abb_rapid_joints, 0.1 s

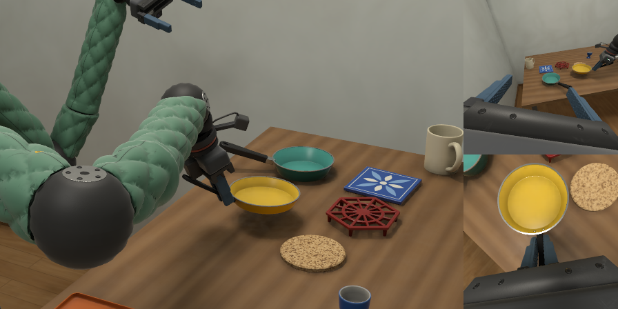R joints 89 60 -96 131 -115 73 60, 655 -219 75, 37 9 -92, 24 -97 0, 12. L joints 27 19 20 130 73 -91 145, 672 321 299, 67 -71 -23, -74 -59 -32, 110. Torso joints 578. Camera 364 -1482 729, 21 89 -40, 97 -23 0
T_ROB_R: MoveAbsJ [88.7,60.4,-95.7,130.8,-114.9,73.2,60.3], vmax, fine, tool0;
T_ROB_R: g_MoveTo 12.3;
T_ROB_L: MoveAbsJ [26.8,19.4,20.1,130.0,72.7,-91.1,145.1], vmax, fine, tool0;
T_ROB_L: g_MoveTo 110.0;
Set_torso [578.1];

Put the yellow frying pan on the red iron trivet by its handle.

T_ROB_R: MoveAbsJ [89.0,60.2,-94.6,127.5,-114.0,72.1,57.4], vmax, fine, tool0;
T_ROB_R: g_MoveTo 0.0;
